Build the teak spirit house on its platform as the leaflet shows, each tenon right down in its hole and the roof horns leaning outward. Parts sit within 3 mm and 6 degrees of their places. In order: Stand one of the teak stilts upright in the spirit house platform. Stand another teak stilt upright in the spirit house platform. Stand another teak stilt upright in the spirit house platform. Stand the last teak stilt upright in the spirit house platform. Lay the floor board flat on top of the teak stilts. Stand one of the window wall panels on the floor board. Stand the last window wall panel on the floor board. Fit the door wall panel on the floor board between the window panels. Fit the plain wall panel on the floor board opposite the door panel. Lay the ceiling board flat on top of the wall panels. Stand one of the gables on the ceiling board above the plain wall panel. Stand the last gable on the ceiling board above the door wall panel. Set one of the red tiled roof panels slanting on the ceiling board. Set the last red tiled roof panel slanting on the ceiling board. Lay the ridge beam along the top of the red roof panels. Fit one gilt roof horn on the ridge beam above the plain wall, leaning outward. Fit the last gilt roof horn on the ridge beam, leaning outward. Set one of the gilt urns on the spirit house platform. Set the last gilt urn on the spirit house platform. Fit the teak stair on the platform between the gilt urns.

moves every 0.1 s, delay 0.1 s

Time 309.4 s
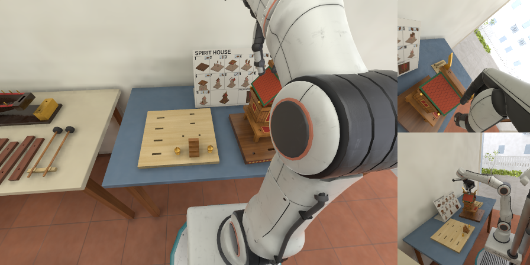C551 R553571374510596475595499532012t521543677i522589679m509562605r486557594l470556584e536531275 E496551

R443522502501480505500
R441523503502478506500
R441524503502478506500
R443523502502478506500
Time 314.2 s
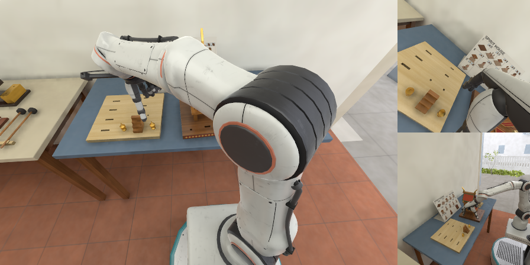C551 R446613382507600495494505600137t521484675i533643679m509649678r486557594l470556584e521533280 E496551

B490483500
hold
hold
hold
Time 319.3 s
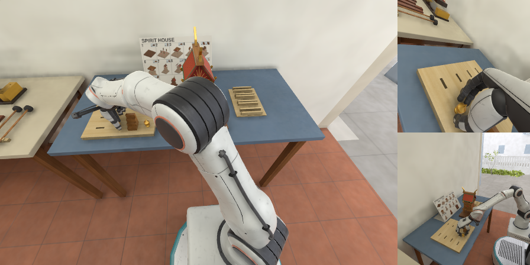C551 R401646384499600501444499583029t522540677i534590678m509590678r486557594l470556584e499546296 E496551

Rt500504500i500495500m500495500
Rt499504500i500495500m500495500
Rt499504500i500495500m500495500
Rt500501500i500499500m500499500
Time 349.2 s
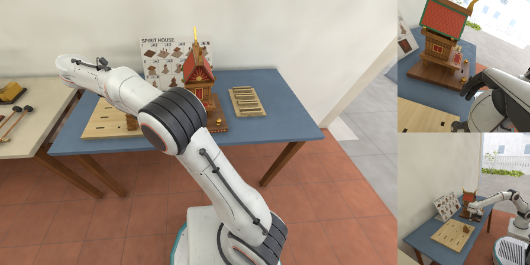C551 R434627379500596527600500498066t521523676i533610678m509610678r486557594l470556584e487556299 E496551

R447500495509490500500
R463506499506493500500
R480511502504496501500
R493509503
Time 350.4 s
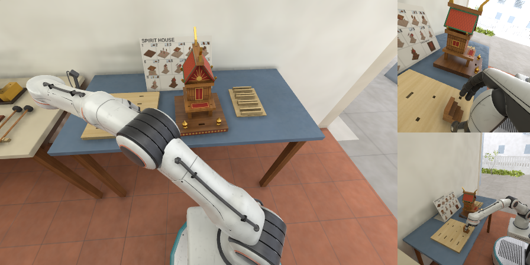C551 R419637383497594535600500508066t521523676i533610678m509610678r486557594l470556584e477567300 E496551

R500523508
R500516506
R500508503
hold
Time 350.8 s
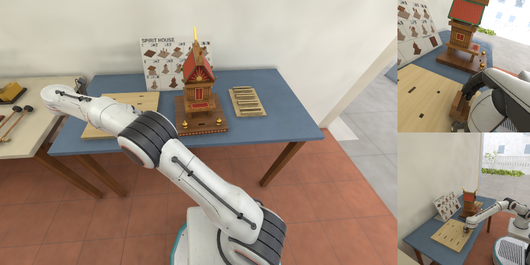C551 R419645386497594535600500508066t521523676i533610678m509610678r486557594l470556584e475570302 E496551

hold
hold
hold
Rt500506500i500496500m500495500
hold
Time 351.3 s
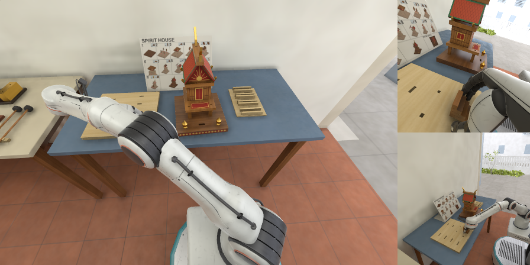C551 R419645386497594535600501508061t521526676i533608678m509607678r486557594l470556584e475570302 E496551

Ri500496500m500495500
Rt500504500i500496500m500495500
Ri500496500
Rt500503500i500496500m500496500
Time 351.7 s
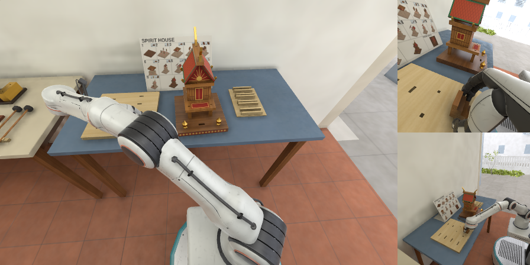C551 R419645386497594535600501508051t521530676i533603678m509602678r486557594l470556584e475570302 E496551

Rt500503500i500496500m500496500
Rt500503500i500496500m500496500
Rt500503500i500496500m500495500
Rt500504500i500496500m500501500
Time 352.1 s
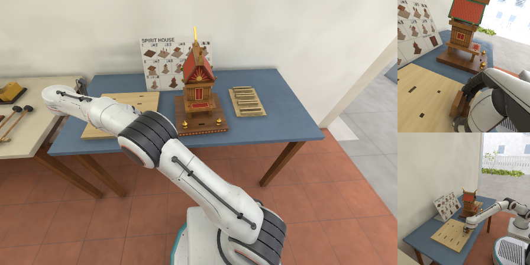C551 R419645386497594535600501508044t521534676i533599678m509598678r486557594l470556584e475570302 E496551

Ri500501500m500501500
Rt500499500
Rt500503499i500497499m500496499r500500499
Rt501509498i500494499m499493498r500500496l501501496
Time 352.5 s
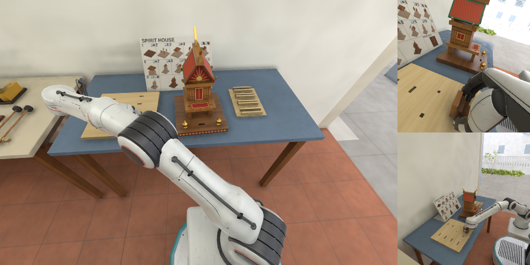C551 R419645386497594535600501508043t521535676i534599678m509599678r486557594l470556584e475570302 E496551

Rt501514497i499492499m499491498
Rr500500496l501501496
Ri499493499r500500496l501501497
Rr500500496l501501497
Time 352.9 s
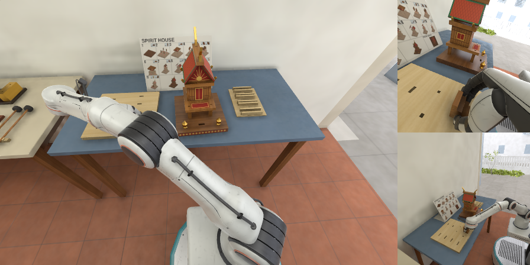C551 R419645386497594535600500508040t521537676i533597678m509597678r486557588l470557579e475570302 E496551

Rr499501496l500501497
Rr499501496l500500497
R501499499r500501496l500501497
R501496499
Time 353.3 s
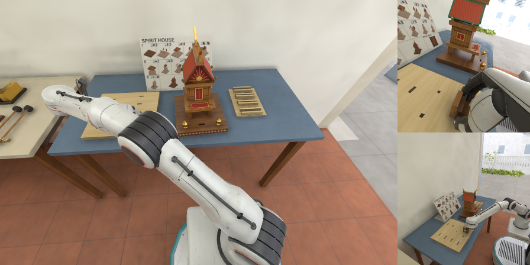C551 R419645386497594535600500508040t521537676i533597678m509597678r486558583l470558575e475570302 E496551

R501488499r500501497l500501497
R501481499
R501478499r499502498
R501482499
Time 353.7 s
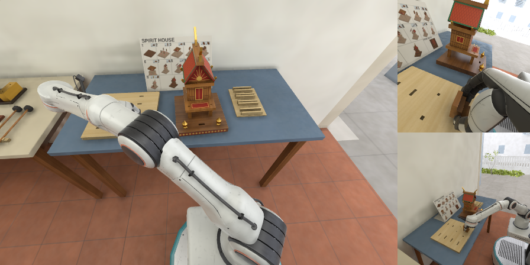C551 R419638386497594535600501508039t521536676i533597678m509597678r486559580l469559573e476569301 E496551

R501490500
Rr500502499
hold
hold
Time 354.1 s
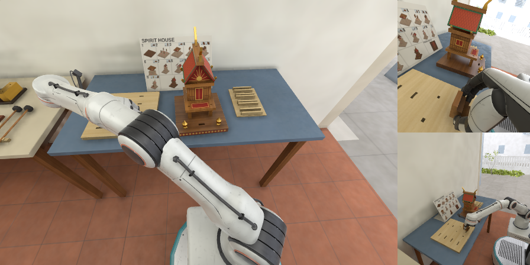C551 R419636386497594535600501508039t521536676i533597678m509597678r486561579l469559572e476569301 E496551

R501485499
R502469498500499500500
R505452497
R511442496
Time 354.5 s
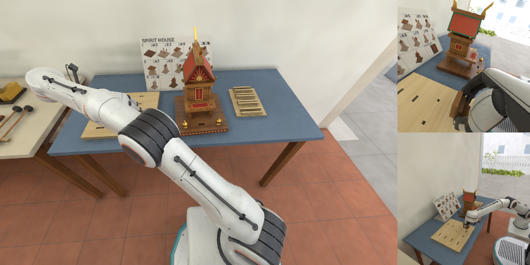C551 R420625385496594535600501509039t521536676i533597678m509597678r486561579l469559572e477566300 E496551

R522442492
R533450487500499500500
R540470484
R543492483500500499500
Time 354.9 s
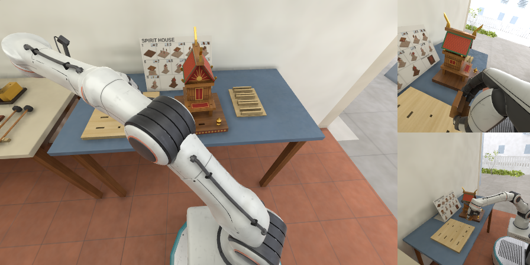C551 R432604381495594535599502510039t521536676i533597678m509597678r486561579l469559572e489551294 E496551

R544504484
R548510484500500499500
R554516485
R559521489500500499500
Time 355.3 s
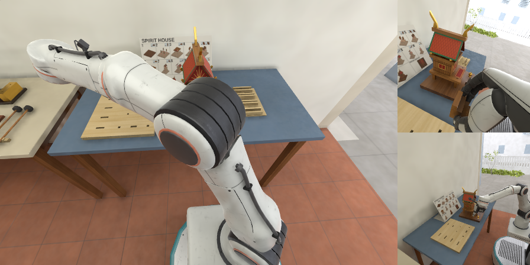C551 R455610374495593536599501512039t521536676i533597678m509597678r486561579l469559572e507538284 E496551

R562522494
R564523502499500498500
R563523509
R560523515499500499500
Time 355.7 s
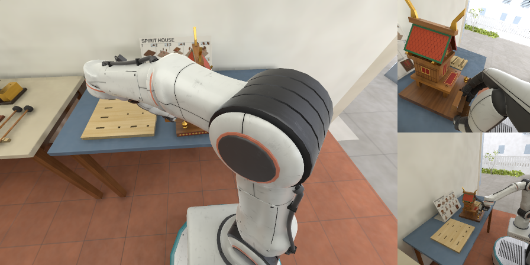C551 R478619375495593536599501513039t521536676i533597678m509597678r486561579l469559572e523532277 E496551

R556521518
R551520519500500499500
R550521519
R537522513
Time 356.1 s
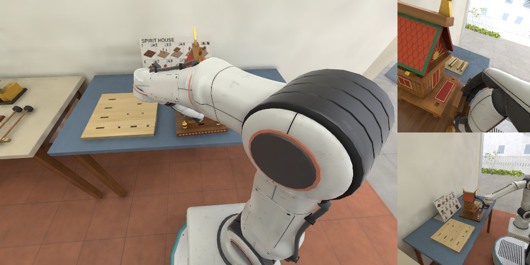C551 R503630384494594535599501514039t521536676i533597678m509597678r486561579l469559572e529531275 E496551

R522523507
R509517503
hold
R501500499
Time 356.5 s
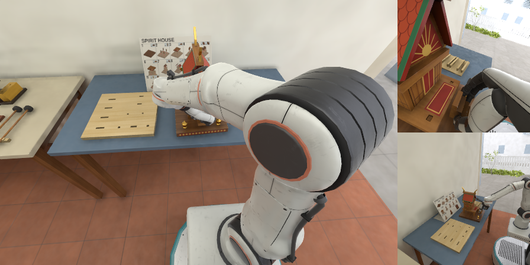C551 R506636385495593535599500513039t521536676i533597678m509597678r486561579l469559572e529531277 E496551

hold
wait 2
R501500500
hold
hold
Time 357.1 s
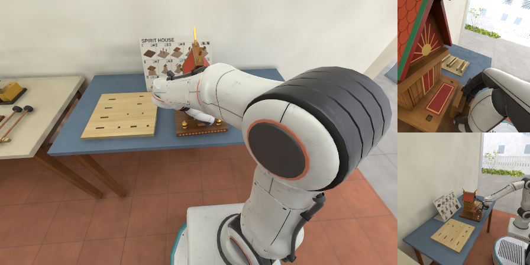C551 R506636385495593535599500513039t521536676i533597678m509597678r486561579l469559572e529531277 E496551

hold
R500500500t500513497
R500502501500499500500
R500503502
R500503502
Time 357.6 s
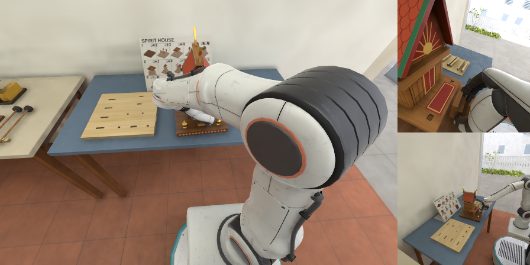C551 R506637386495594535599500514039t521537676i533597678m509597678r486561579l469559572e528532278 E496551

R500503502
R500503501
R500504500
R501504500
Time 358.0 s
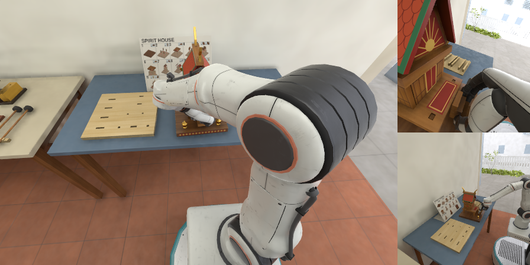C551 R506639387495593535599500514039t521537676i533597678m509597678r486561579l469559572e527532279 E496551

R501504500
R501504500
R501505499
R501504499
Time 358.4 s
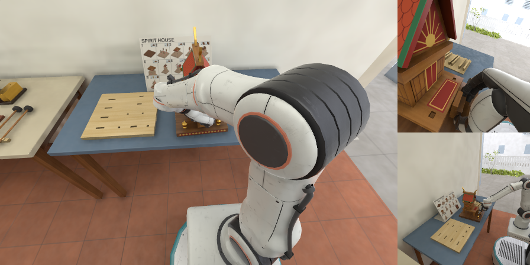C551 R506641387495594535599500514039t521536676i533597678m509597678r486561579l469559572e527532280 E496551

R501504499
R501504500
R500504500
R501499499
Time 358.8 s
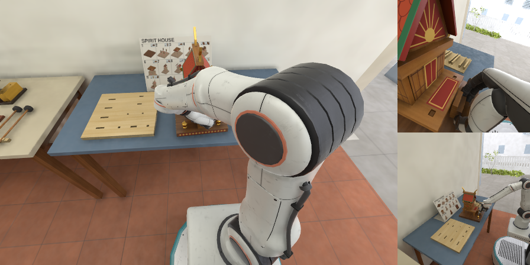C551 R506643387495593535599500514039t521537676i533597678m509597678r486561579l469559572e526532281 E496551

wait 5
Rt501512498i499493498m500494498
Rt500506499i500497499m500497499
Rt500500499i500501500m499500500
R500500500t500499500m500501500
Rt500499500i500502500m500502500
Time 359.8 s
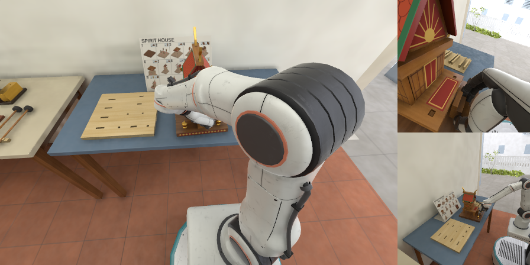C551 R506643387495593535599500514042t521535676i533598678m508598678r486561579l469559572e526532281 E496551

Rt500498500i500502500m500502500
Rt500497500i500503500m500503500
Rt500493500i500507500m500508500r500499502l500499502
Rr500497509l501497508
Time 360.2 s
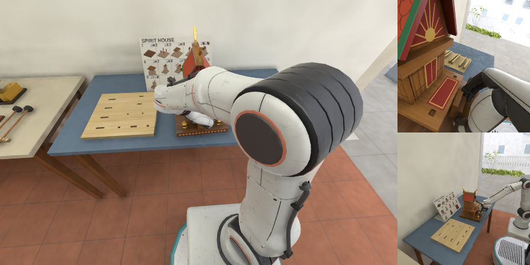C551 R506643387495593535599500514050t521531676i533602678m508602678r486561580l469559573e526532281 E496551

R501499499r500498506l500498506
Rt501498501r500496506
Rr500497505l501498504
hold
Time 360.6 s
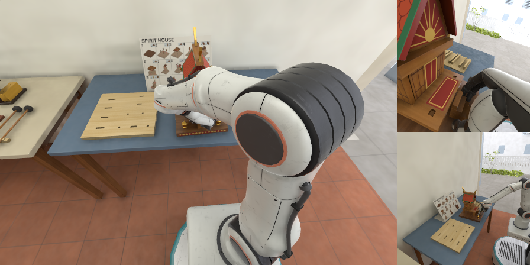C551 R506643387495593535599500514059t521527677i534606678m508607678r486556589l469556580e526532281 E496551

Rr500500503l501499504
Rr500501502
Rl500501502
R501493498t500494500i500506500m500505500r500501502
R502484494t500489500i500512500m500511500
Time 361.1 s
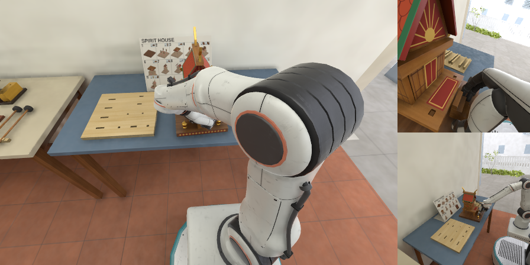C551 R506642387495593535599500514062t521525677i533608678m508608678r486556593l470555584e527532280 E496551

R502476491t500484500i500516500m500515500
R502472489t500485500i500515500m500515500
R503466485i500509500
R504461479
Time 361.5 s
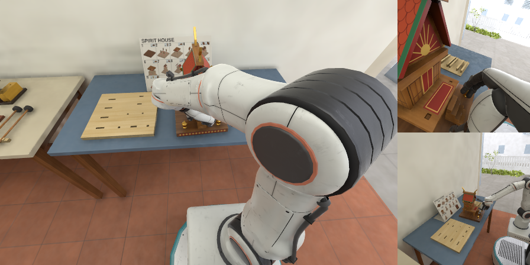C551 R506632383495593535599500514095t521509677i534625678m509625678r486557594l470555585e532530272 E496551

R505458473
R505457471
R504465475
R503475481
